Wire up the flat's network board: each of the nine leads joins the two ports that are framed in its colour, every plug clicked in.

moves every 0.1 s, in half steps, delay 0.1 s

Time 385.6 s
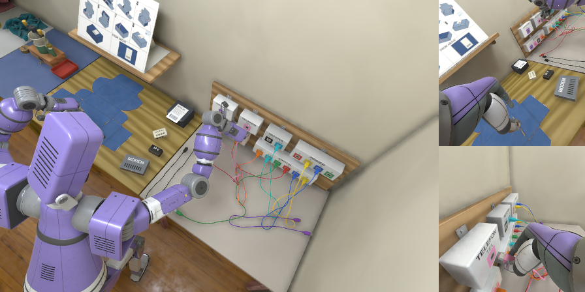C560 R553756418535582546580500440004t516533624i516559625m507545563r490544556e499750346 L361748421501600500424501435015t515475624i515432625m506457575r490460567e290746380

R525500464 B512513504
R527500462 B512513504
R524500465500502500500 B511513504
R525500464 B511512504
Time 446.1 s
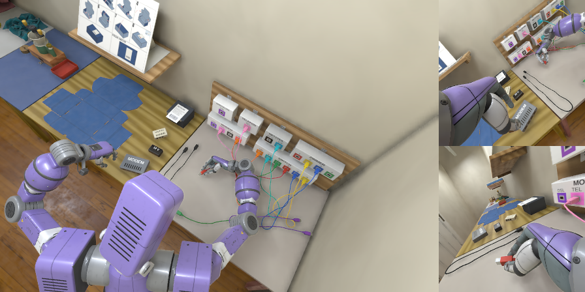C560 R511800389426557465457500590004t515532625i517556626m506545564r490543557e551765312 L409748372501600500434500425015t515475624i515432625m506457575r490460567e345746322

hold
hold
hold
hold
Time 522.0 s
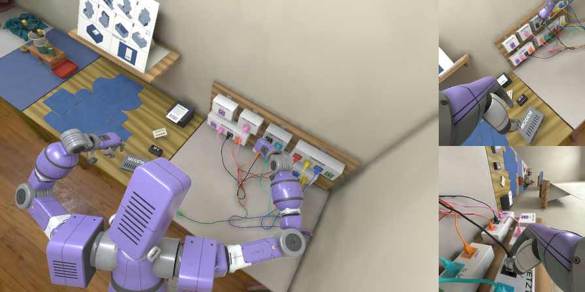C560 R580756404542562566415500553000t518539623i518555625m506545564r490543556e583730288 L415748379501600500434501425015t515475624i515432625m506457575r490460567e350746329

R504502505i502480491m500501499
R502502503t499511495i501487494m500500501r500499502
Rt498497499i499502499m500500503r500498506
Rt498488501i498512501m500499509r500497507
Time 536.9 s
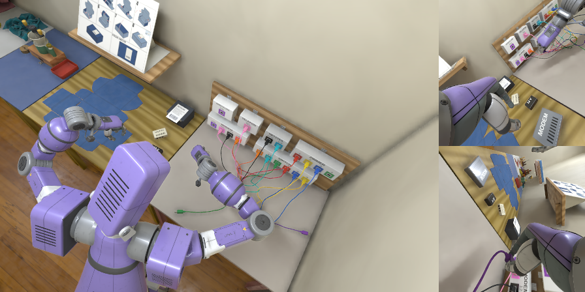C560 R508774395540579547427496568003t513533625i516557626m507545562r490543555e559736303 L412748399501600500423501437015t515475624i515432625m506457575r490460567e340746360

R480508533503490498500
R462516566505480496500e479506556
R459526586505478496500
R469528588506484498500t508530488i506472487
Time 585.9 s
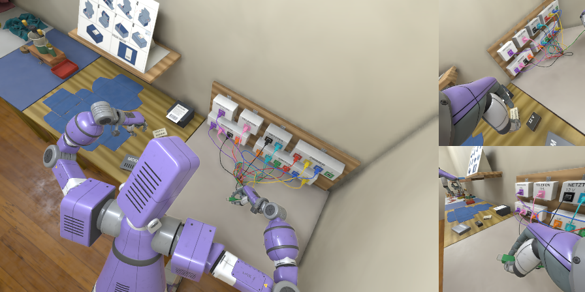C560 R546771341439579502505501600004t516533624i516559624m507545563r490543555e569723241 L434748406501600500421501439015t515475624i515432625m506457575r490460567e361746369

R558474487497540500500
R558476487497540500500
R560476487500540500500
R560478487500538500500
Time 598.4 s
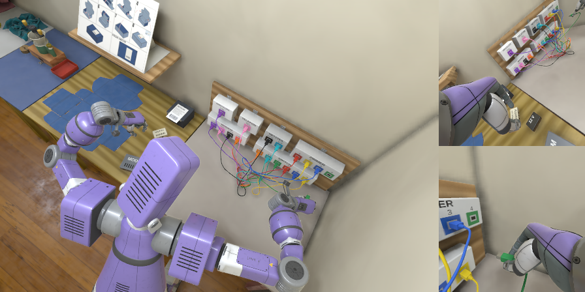C560 R630772344545577545587475457004t518533625i515561625m507544564r490543557e578721262 L433748406501600500421501439015t515475624i515432625m506457575r490460567e361747369

R534444499492512483500
R537448500492512483500
R542450499492512483500
R546454498495508486500t498506498i501494498
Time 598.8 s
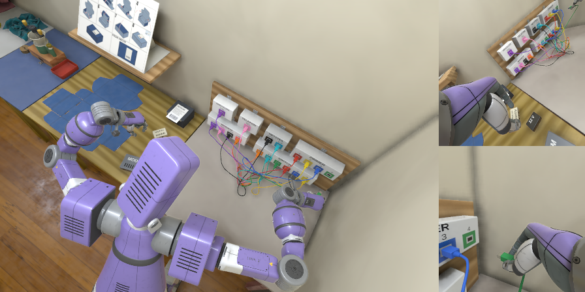C560 R637762343556574538580464452005t519533625i516560625m507544564r490543557e579723264 L433748406501600500421501439015t515475624i515432625m506457575r490460567e361747369

R548456497497504492500
R546464495t498508497i501494498
R544472495t498510497i501493498m500501499r500500499
R538480497t498512497i501492498
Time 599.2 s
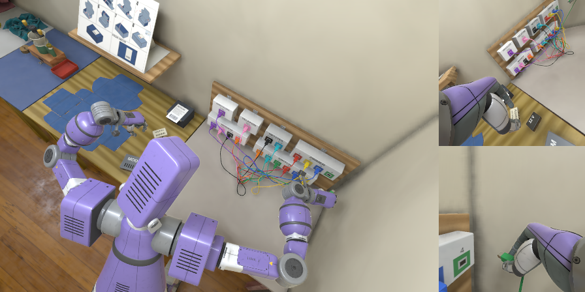C560 R648753343560572534577460451005t519532625i516559624m507544564r490543557e579725266 L433748406501600500421501439015t515475624i515432625m506457575r490460567e361747369

R529486498t498513496i502491497
R516494498t498515495i502489496m500500499
Rt499513496i502490497
R500500500t498507498i500495499
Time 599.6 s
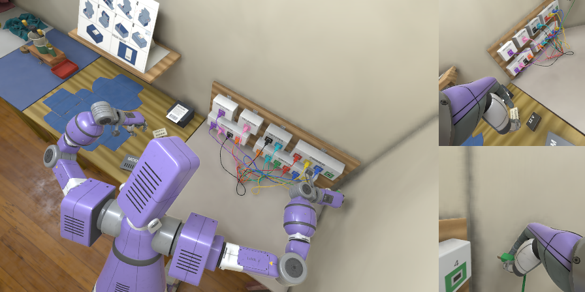C560 R652751342560572534577460451004t518533624i516559625m507545563r490543556e580726267 L434748406501600500421501439015t515475624i515432625m506457575r490460567e361747369

Rt499506498
Rm500500501
Rr500500501
hold
hold
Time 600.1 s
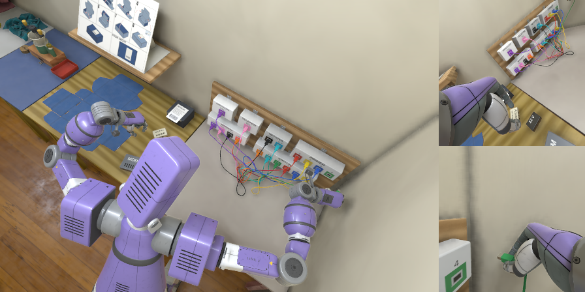C560 R652752342560572534577460451005t517532624i516560625m507545563r490543557e580726267 L433748406501600500421501439015t515475624i515432625m506457575r490460567e361747369

R496502511504496502500
R491506524508492507500
R486510538515484514500
R484512545519480518500
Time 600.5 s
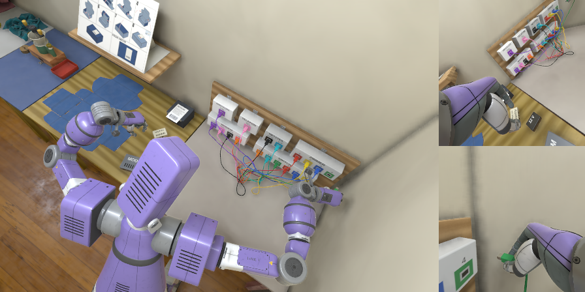C560 R650753347554573542582466453005t517532624i516560625m507545564r490543557e580726267 L433748406501600500421500439015t515475624i515432625m506457575r490460567e361747369

R484512545519478518500t500507498i501494498
R484512542518480517500
R485508534512484513500
R488506524509490508500r500500499
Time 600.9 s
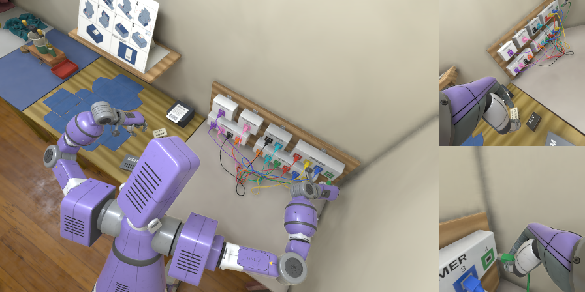C560 R646755356539573557590481462005t517533624i516560625m507545564r490543557e580726267 L434748406501600500421501439015t515475624i515432625m506457575r490460567e361747369

R495504514504494505500
hold
R500500500t501506499r500500501
hold
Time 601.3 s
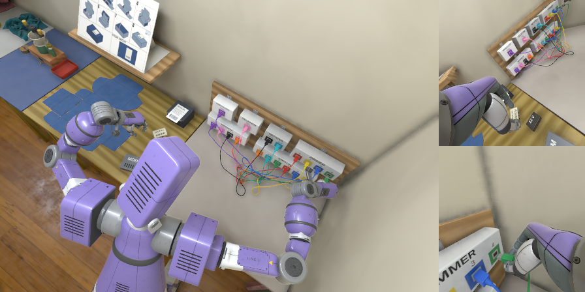C560 R645756358536572559592484464005t517532624i516560625m507545564r490543557e580727268 L434748406501600500421501439015t515475624i515432625m506457575r490460567e361747369

hold
hold
R502500503501506502500
R505500506502510506500
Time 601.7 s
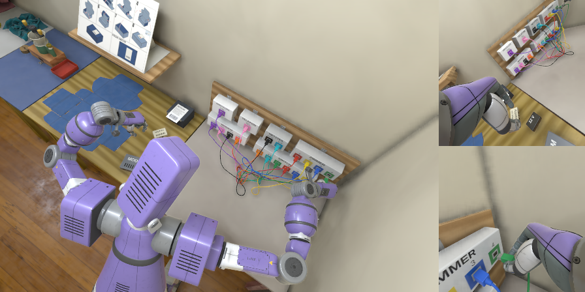C560 R645756358537572558591484462005t517532625i516560625m507545564r490543557e580727268 L433748406501600500421501439015t515475624i515432625m506457575r490460567e361747369

R504500509503512508500
R506500508503510508500
R505502506501506504500
R505500506
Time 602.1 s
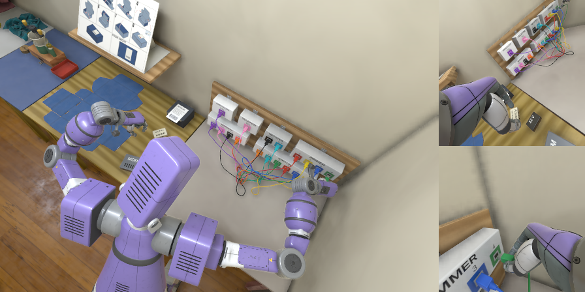C560 R646756360537573557589489456005t517532625i516560625m507545564r490543557e581731272 L434748406501600500421500439015t515475624i515432625m506457575r490460567e361747369

R505498506
R503500508
R503500508
R504500505
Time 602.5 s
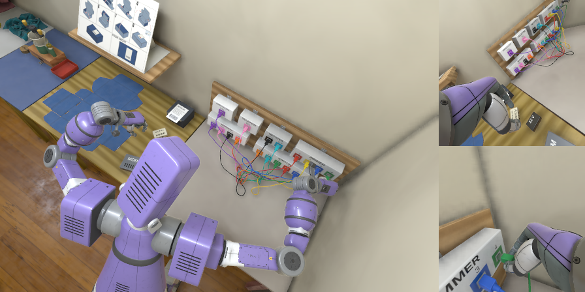C560 R647756361537573557589489456005t517532625i516560625m507545564r490543557e581732274 L434748406501600500421501439015t515475624i515432625m506457575r490460567e361747369

R502500503
hold
Rt502507498
Rt502509497i501492497r500500499
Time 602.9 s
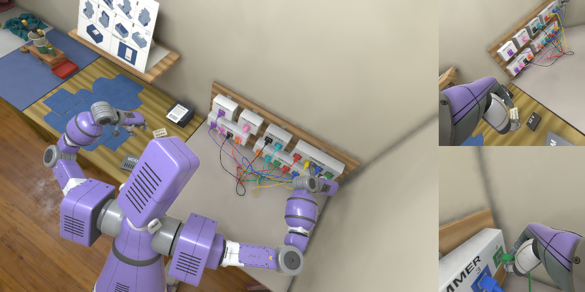C560 R647756361537573557589489456005t517532625i516560625m507545564r490543557e581733275 L433748406501600500421501439015t515475624i515432625m506457575r490460567e361747369

Rt502511497i501491497
Rt502512496i502489496m500500499
Rt502513496i502488496
Rt502514495i502486495
R501500502t502518494i503483493e501494502
R502500506t503527488i505474487m500500501
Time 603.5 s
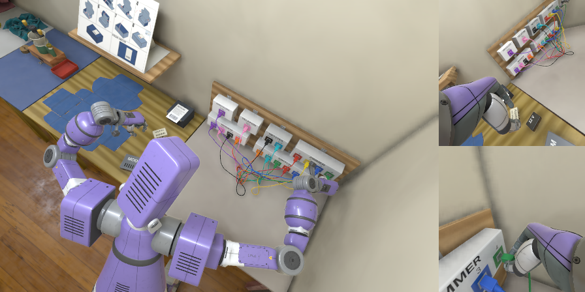C560 R647756361537573557589489456004t517534624i516559625m507545563r490543557e581732275 L433748406501600500421501439015t515475624i515432625m506457575r490460567e361747369

R503500510t504530486i506471485
R502502513t504531486
R504500515500500500500i506471485m500500499
R505500516r500500499
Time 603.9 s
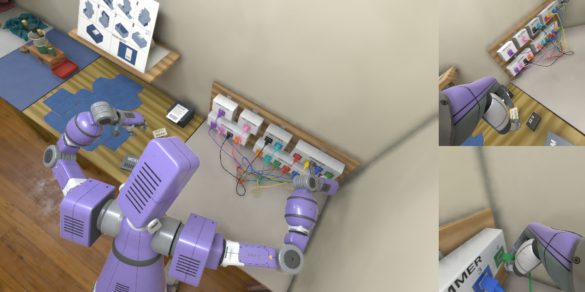C560 R648756362537573557589489456003t516534624i516559624m507545564r490543557e581733276 L433748406501600500421501439015t515475624i515432625m506457575r490460567e361747369

R504502519t505530486
hold
R504502515
R504502515
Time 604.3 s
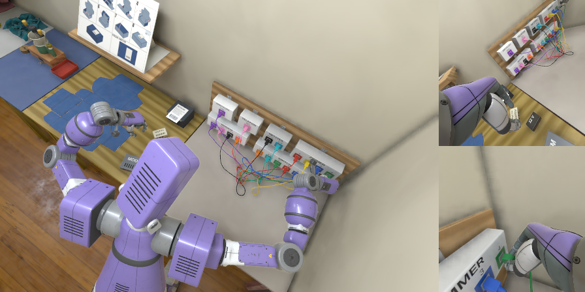C560 R648755363538574556589489455002t516534624i516559624m507545562r490543556e581734278 L433748406501600500421501439015t515475624i515432625m506457575r490460567e361747369

hold
hold
R503502518
R504504519
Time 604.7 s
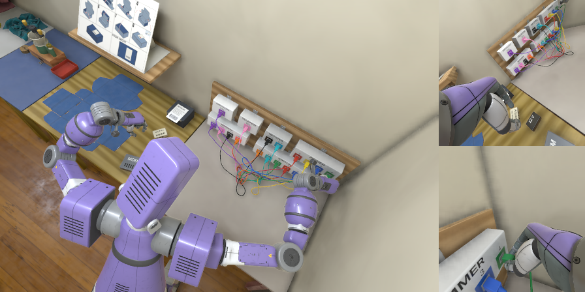C560 R648755363538574556589489455002t516534624i516559624m507545562r490543556e581734278 L433748406501600500421501439015t515475624i515432625m506457575r490460567e361747369

Rt504531486i506471486
hold
hold
hold
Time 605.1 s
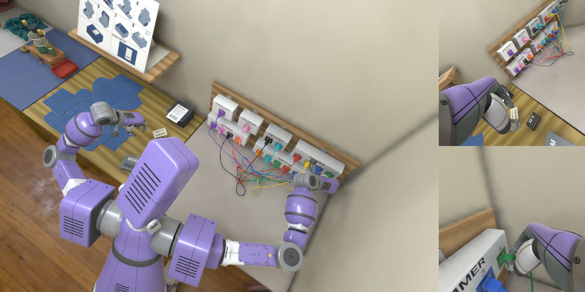C560 R648755363538574556589489455002t514535624i516560625m507545562r490543556e581734278 L433748406501600500421501439015t515475624i515432625m506457575r490460567e361747369

hold
R500504507t502516494i503484494
R497504502t501500500i500499500
R497504502t500499500i500501500
R498502501503500500500t500498500i500501500
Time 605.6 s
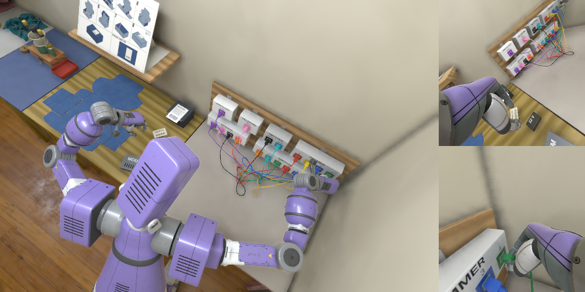C560 R648755363537573557589489455004t514534624i515562625m507545562r490543556e581733277 L433748406501600500421501439015t515475624i515432625m506457575r490460567e361747369

R495504494508504501500t500498500i500501500
R492504486513506500500t500497500i500501499
R491504482516508501500t500497500i500501499
R491504482518510501500
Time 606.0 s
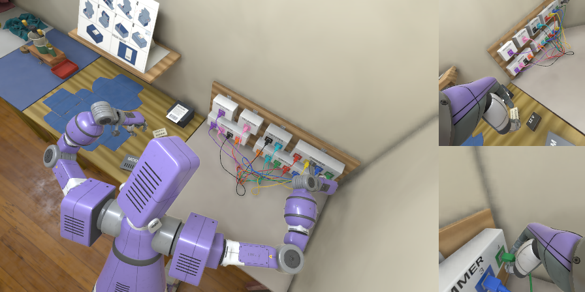C560 R647756362538571559588492453007t514532624i515563625m507545562r490543556e581732275 L433748407501600500421500439015t515475624i515432625m506457575r490460567e361747369

R491506484518510501500t500498500m500499504r500499504
R494504485517508500500i500501501m500499506r500498506
R494504489511506502500t501498501m499500507r500498508
Rm499500506
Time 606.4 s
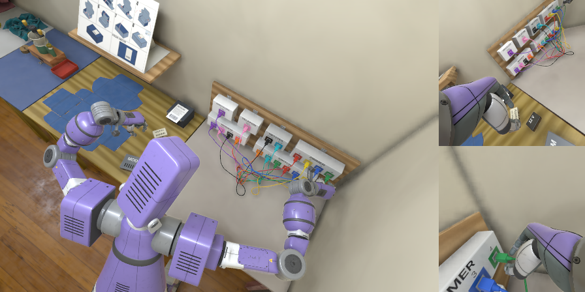C560 R646757358543562566584499446010t514529624i515565625m507544567r490541560e580728269 L433748406501600500421501439015t515475624i515432625m506457575r490460567e361747369

Rm499500505r500500504
Rm500499503r500500502
Rm500500502
Rm500500502
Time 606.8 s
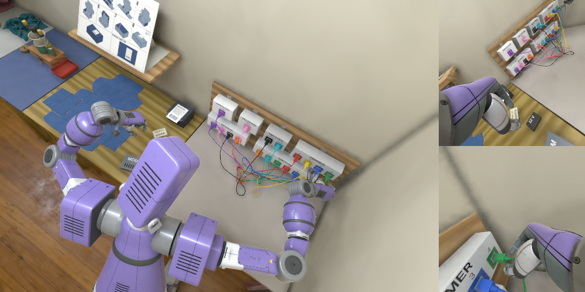C560 R645757358543562566584500446012t515527625i515565626m506543574r490540566e580728269 L433748406501600500421501439015t515475624i515432625m506457575r490460567e361747369

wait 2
R500498500
R500496500t500504500i500497500
Rt500506500i500495500
Rt500506500i500495500
Ri500496500
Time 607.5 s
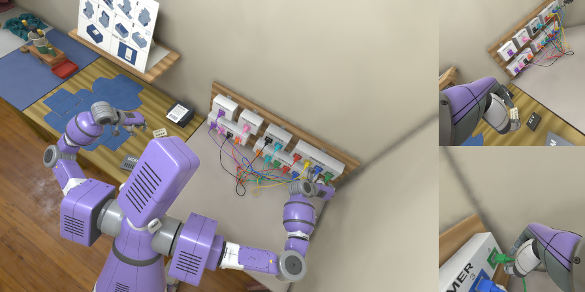C560 R645756358543562566584500446006t515532625i516562626m506543574r490540566e580728269 L433748406501600500421501439015t515475624i515432625m506457575r490460567e361747369

Rt501507498i501493498m500500499
Rt500502500i500498500m500501500
Rt500507498i501494498m500500499
Rt501513495i502487495m500500497r500500497
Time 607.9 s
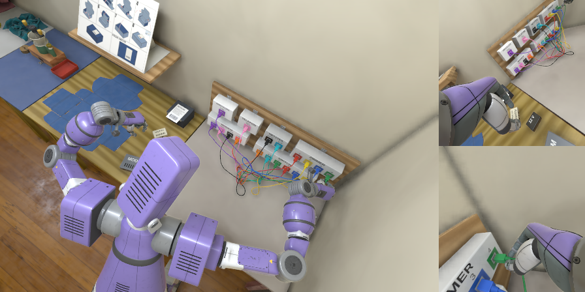C560 R645756358543562566584500446000t515536624i516557625m506543574r490540566e580728269 L433748406501600500421501439015t515475624i515432625m506457575r490460567e361747369

R501500502t501511496i502490496
R502500503t501509497m500500497r500500497
R504500505t501510497i502490497m500500497r500500497
R503500508t501512496i502488496m500500497
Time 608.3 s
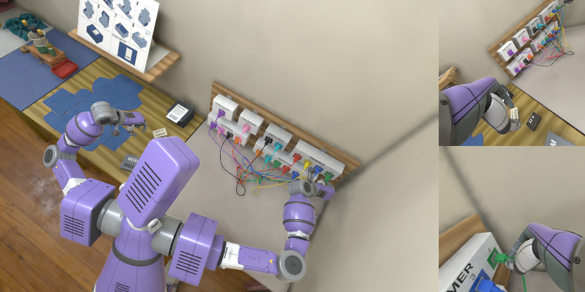C560 R645756358543562566584500446000t515538623i516556624m506544571r490540563e580729269 L433748406501600500421501439015t515475624i515432625m506457575r490460567e361747369

R504500509t502514495i502486495m500500497r500500497
R506500511t502514495i502485494m500500497r500501497
R506500511t502513495i502486494m500500497
R504502512t502511496i502488495m500500497r500501498
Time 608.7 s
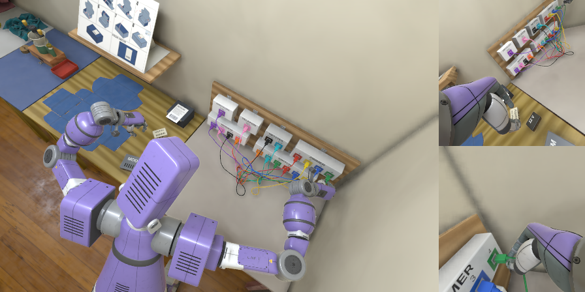C560 R646756358543562566584500445000t514539623i516556625m506544567r490541558e580729270 L433748406501600500421501439015t515475624i515432625m506457575r490460567e361747369

Rt503509497i502490496m500500497r500501498
Rm500501498
Rt503512496i502487495m500501498r500501499
Rt504514495i503485494
Ri503484494
Rt504514495
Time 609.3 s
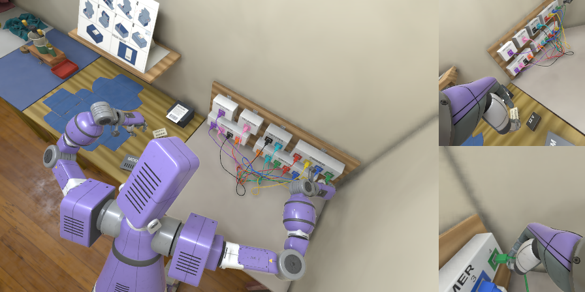C560 R646756359543562566584500445000t513539623i517556625m506545563r490543556e580730271 L433748406501600500421501439015t515475624i515432625m506457575r490460567e361747369

hold
Rt504516494i503482493
R501500512502498499500t504518493i503480491
R498502514
R499500518t503519493
R502500523i500480491
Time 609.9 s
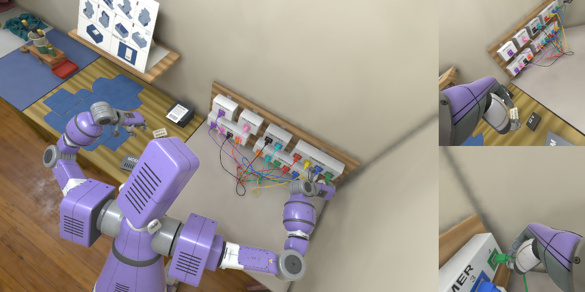C560 R646756358544562565583500445000t514540623i520555625m506545563r490543556e580730271 L433748406501600500421501439015t515475624i515432625m506457575r490460567e361747369

R502500523
hold
hold
hold
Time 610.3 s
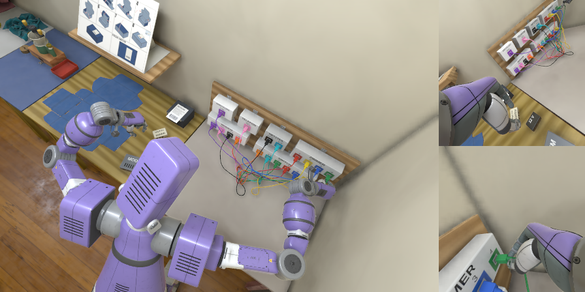C560 R646756359544562565583500445000t511540623i516556625m506545562r490543556e580730271 L433748406501600500421501439015t515475624i515432625m506457575r490460567e361747369

hold
R502504523
R502506526
R502506526
R502504526
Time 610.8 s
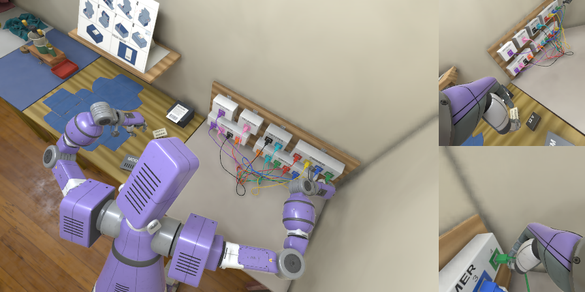C560 R646756359544562565583500444000t511540623i516556625m506545562r490543556e580731272 L433748406501600500421501439015t515475624i515432625m506457575r490460567e361747369

hold
hold
hold
R498502514
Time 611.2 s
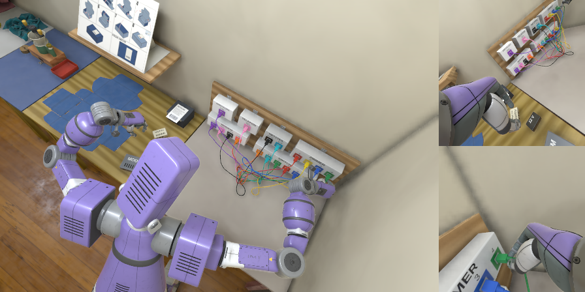C560 R646756360544562565583500444000t511540623i516556625m506545562r490543556e581731273 L433748406501600500421501439015t515475624i515432625m506457575r490460567e361747369

R496502508t506519492
R498502507t505511495i503486494m500500502r500499502
Rt503496500i500501499m500499507r500498506
Rt503486501i499511500m500500507r500497507
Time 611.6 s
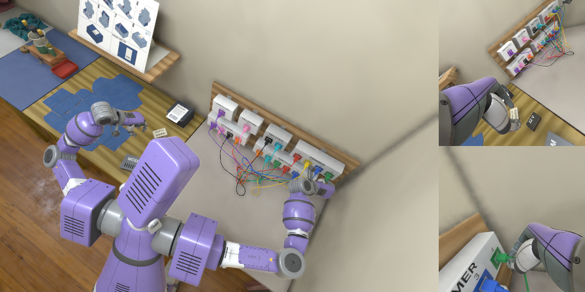C560 R646756360543562566584500445000t513540623i517557625m506545564r490542557e580731272 L433748406501600500421501439015t515475624i515432625m506457575r490460567e361747369

Rt502485502i498512501m500499508r500498507
Ri499511501r500500505
Rt500496500i499506500m500499504
Rt500499500i500501500
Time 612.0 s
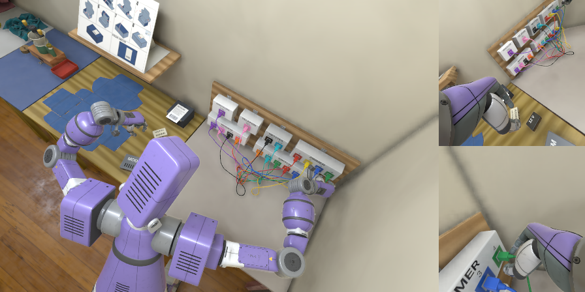C560 R646757361543561566584500446016t515525625i515570626m507543573r490540566e581731272 L433748407501600500421500439015t515475624i515432625m506457575r490460567e361747369

Ri500498500
hold
R498498497
R490490487
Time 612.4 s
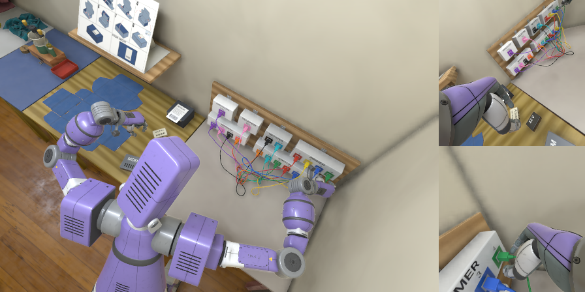C560 R646756361543561566584500446016t515525625i515569626m507543574r490540566e580731272 L434748406501600500421500439015t515475624i515432625m506457575r490460567e361747369

R482478473
R471462454
R461452442
R457452432
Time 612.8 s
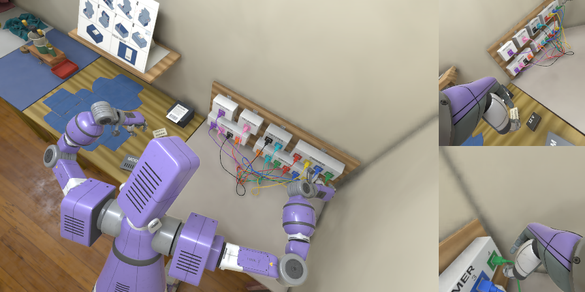C560 R640749353543561566584500446016t515525625i515569626m507543574r490540566e578721263 L434748406501600500421500439015t515475624i515432625m506457575r490460567e361747369

R456456431e466432431
R454462429e459440428
R454466429
R457474432
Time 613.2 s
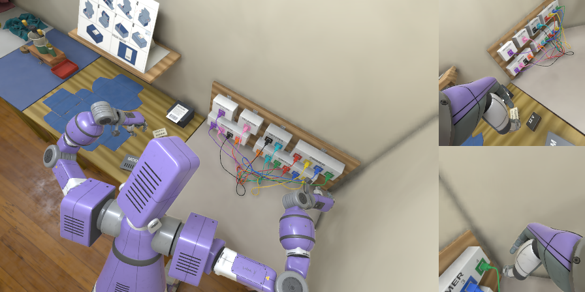C560 R631741338543561566584500446016t515525625i515569626m507543574r490540566e570708248 L434748406501600500421500439015t515475624i515432625m506457575r490460567e361746369

R461484442
R470492453
R478496467
R488498481
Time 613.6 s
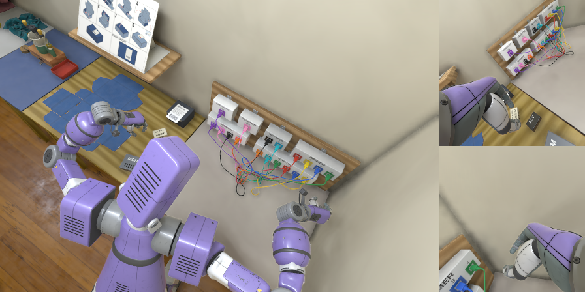C560 R624739328543561566584500446016t515525625i515569626m507543574r490540566e562702239 L433748406501600500421501439015t515475624i515432625m506457575r490460567e361746369

hold
hold
hold
hold
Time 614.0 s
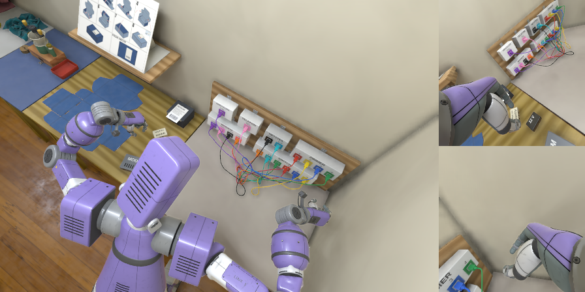C560 R624739327543561566584500446016t515525625i515569626m507543574r490540566e561701238 L434748406501600500421500439015t515475624i515432625m506457575r490460567e361746369

hold
hold
hold
hold
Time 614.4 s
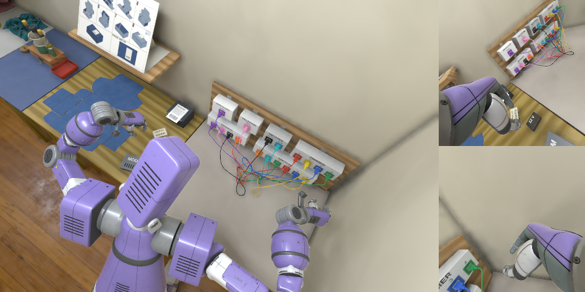C560 R624739327543561566584500446016t515525625i515569626m507543574r490540566e561701238 L433748406501600500421501439015t515475624i515432625m506457575r490460567e361746369

hold
hold
hold
hold
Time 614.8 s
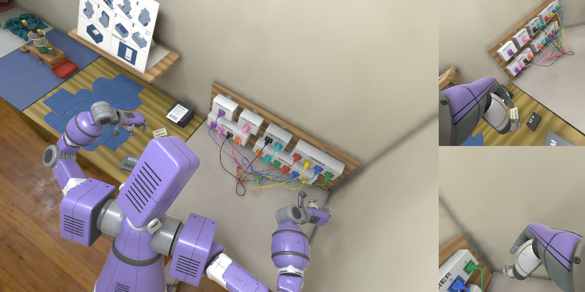C560 R624739327543561566584500446016t515525625i515569626m507543574r490540566e561701238 L433748406501600500421501439015t515475624i515432625m506457575r490460567e361746369

done
